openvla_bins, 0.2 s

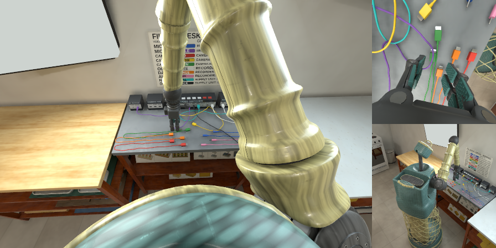R -63 3 838, 0 65 76, 0 76 -65, 50. Base. Head -24 49. Camera 702, 0 -66 -75

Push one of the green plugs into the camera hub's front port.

129 138 127 128 137 138 71 128 128 128 128 128
